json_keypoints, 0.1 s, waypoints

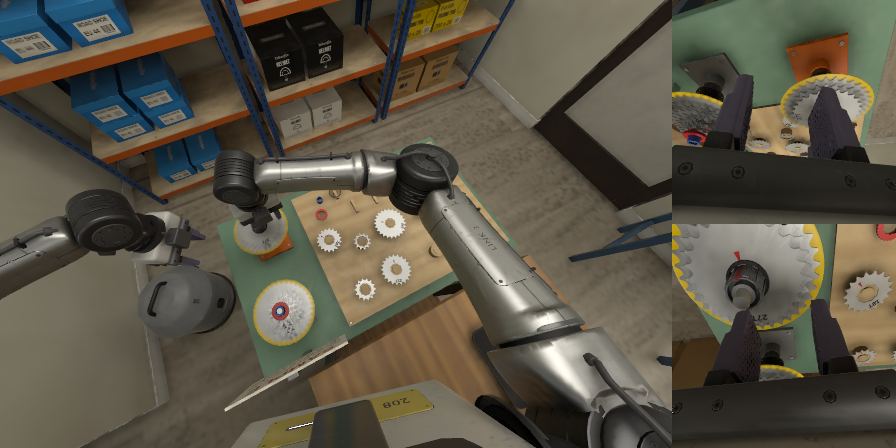R 462 118 182, 2 0 -100, 32 -95 0, 43. L 403 283 203, -4 -16 -99, 98 -20 0, 48. Base. Camera 215 -10 692, 35 -7 -93, -19 -98 0
{"right": {"points": [460.2, 118.2, 302.4, 452.2, 148.0, 182.3, 472.4, 88.8, 182.5]}, "left": {"points": [407.1, 302.6, 321.3, 435.8, 276.0, 203.0, 369.6, 289.8, 203.1]}, "base": [0.0, 0.0, 0.000]}

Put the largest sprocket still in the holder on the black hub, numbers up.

{"right": {"points": [452.0, 61.2, 302.3, 443.3, 89.2, 182.2, 469.2, 35.6, 182.6]}, "left": {"points": [413.8, 247.0, 322.2, 440.9, 221.0, 204.0, 379.3, 232.0, 204.0]}, "base": [0.0, -0.4, 0.000]}
